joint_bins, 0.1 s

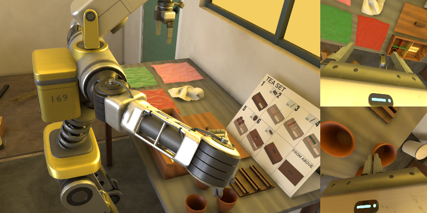R joints 91 66 -122 119 -118 66 18, 369 -313 58, 14 -14 -98, 69 -70 19, 5. L joints -26 129 31 98 124 -85 25, 418 338 352, 0 0 -100, 0 -100 0, 110. Torso joints 434. Base. Camera -100 -850 803, 34 77 -53, 93 -37 7

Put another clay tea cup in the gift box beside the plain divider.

130 129 129 130 130 131 128 6 128 128 128 128 128 128 128 255 128 128 128 128
